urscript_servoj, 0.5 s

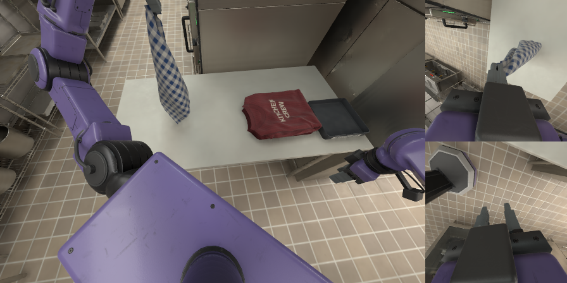R joints 76 61 107 114 -54 -120 23, 461 -240 193, 0 0 -100, 94 -35 0, 36. L joints 123 79 103 100 -35 -155 27, 444 492 500, 41 28 -87, -67 -55 -50, 2. Torso joints 829. Base. Head 36 62. Camera 102 38 676, 38 28 -88, 59 -81 0
servoj([1.3239, 1.0577, 1.8702, 1.9929, -0.9347, -2.0937, 0.4089]) # right
rq_move(157) # right
servoj([2.1462, 1.3767, 1.8020, 1.7470, -0.6139, -2.7064, 0.4741]) # left
rq_move(250) # left
set_torso([0.829])
set_base([0.000, 0.000, 0.0000])
set_head([0.6279, 1.0812])

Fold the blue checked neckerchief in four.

servoj([1.3285, 1.0409, 1.8654, 1.9827, -0.9355, -2.0958, 0.4079]) # right
servoj([2.1428, 1.3720, 1.8029, 1.7504, -0.6179, -2.6964, 0.4684]) # left
rq_move(255) # left
set_base([0.002, 0.000, 0.0127])
set_head([0.6259, 1.0817])
